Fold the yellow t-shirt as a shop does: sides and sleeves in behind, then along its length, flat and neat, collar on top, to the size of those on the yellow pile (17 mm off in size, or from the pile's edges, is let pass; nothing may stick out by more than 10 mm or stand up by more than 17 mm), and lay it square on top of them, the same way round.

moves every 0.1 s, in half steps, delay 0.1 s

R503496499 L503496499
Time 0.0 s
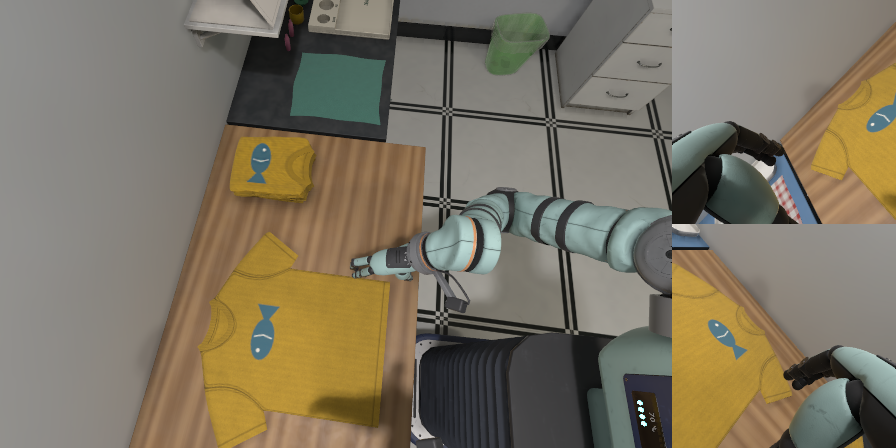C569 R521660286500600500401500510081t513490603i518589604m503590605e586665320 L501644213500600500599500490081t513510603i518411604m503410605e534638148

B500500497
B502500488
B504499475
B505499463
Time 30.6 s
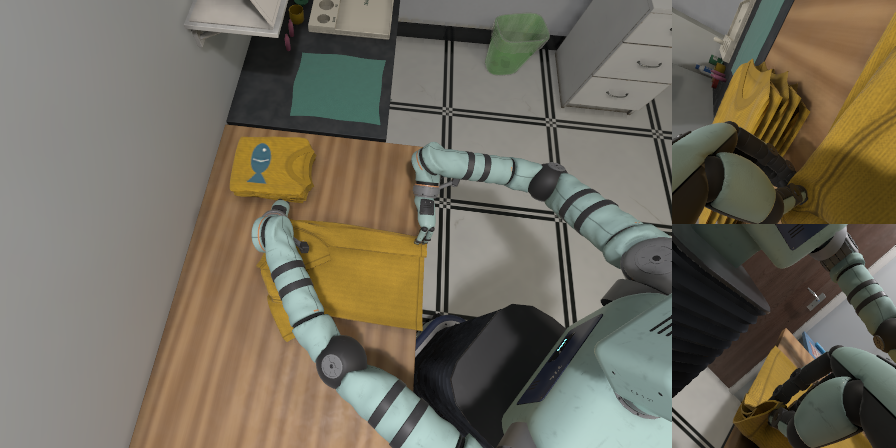C569 R556718323495592461488460409000t512539601i518546605m501544605e629690348 L462718336473596503487500401000t516465603i518452606m508454605e504668248

R502510508497502501500 L503508502
L506502499
R503498499500500500500
hold
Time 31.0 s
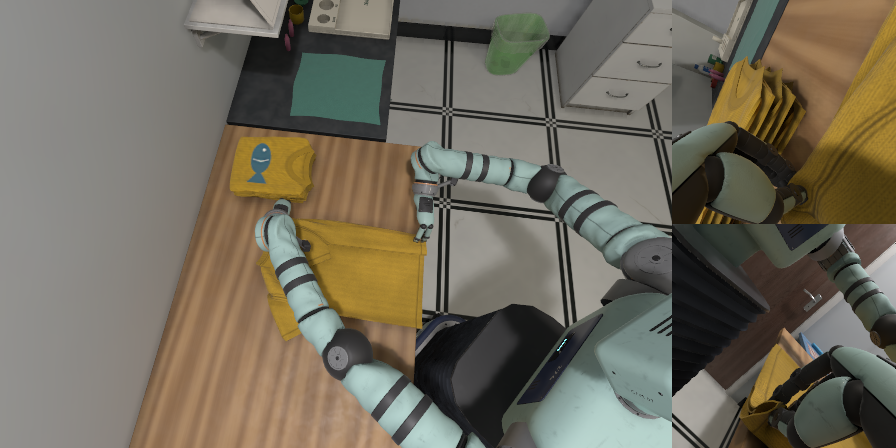C569 R556720324495591459488459410000t512539601i518546605m501544605e629690347 L462720337473596504487500401000t516465603i518452605m508454605e506668250

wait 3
R500498496
L505494492
hold
L503496492
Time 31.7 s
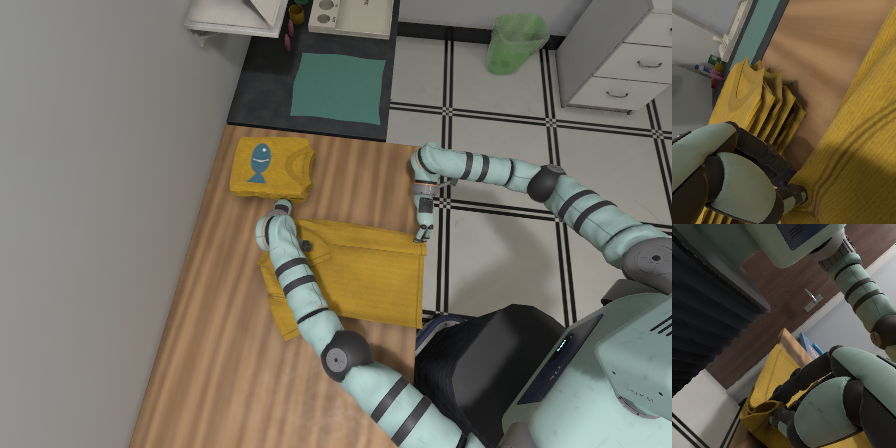C569 R556720324495591459488459410000t512539601i518546605m501544605e629690347 L462720337473596504487500401000t516465603i518452606m508454605e505669249

hold
hold
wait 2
R502498501t506527483i497475486m503489493 L504498498t502470481i497525486m497512493
R502500504t503511494i498489494m503498497 L503500499t499486493i498512494m496503497
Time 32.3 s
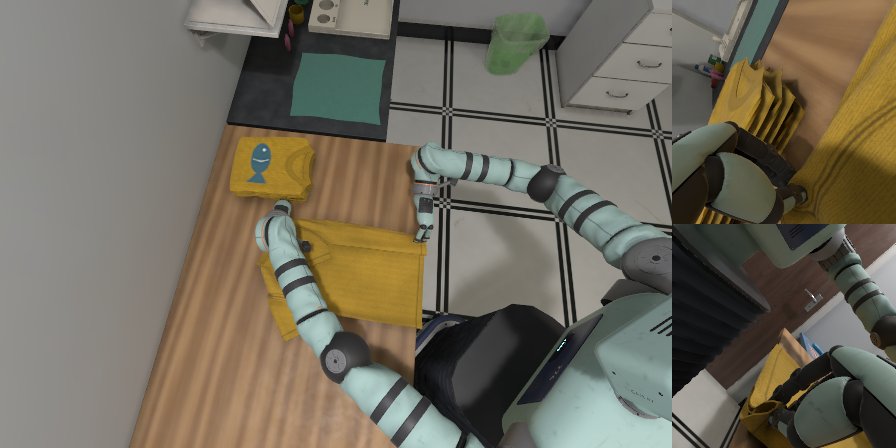C569 R556720324495591459488459410000t512539601i519546605m502545605e629690347 L462720337473596504487500401000t516465603i518452605m508454605e505669249

R502500504t501487502i499508499m501512500 L504498498t497509501i500493499m496489500
R502500501t500477504i499516500m498515500 L506498499t496519502i500485500m496485500
R502498501t500473504i499516500m499517500 Lt497522502i500484500m498484500
Rt500479502m500511500 Lm499490500
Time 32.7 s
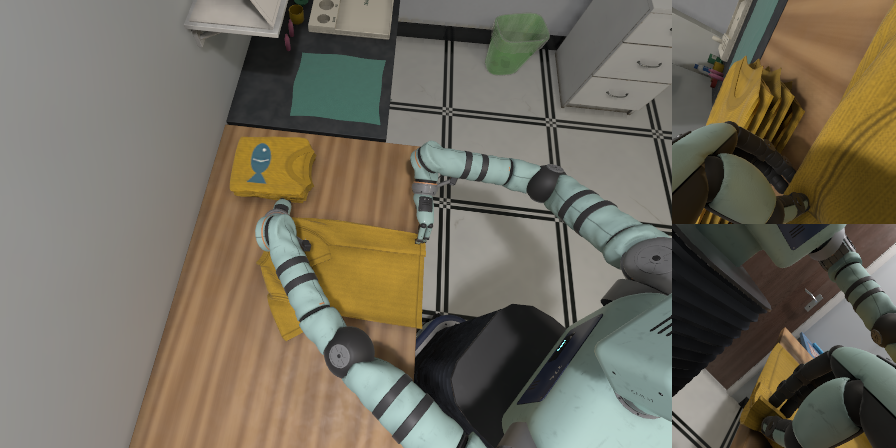C569 R556721325495591459488459410025t513522604i518559605m503559605e628690347 L462721338473596504487500401025t513478604i518441605m504441605e507668251

R502496501t500492500i500504500m500504500 L505494496t500506500i500496500m500496500
R502496501
R501494503i500499500 L506494499i500501500
R501490506i500499500 L503490502t500499500
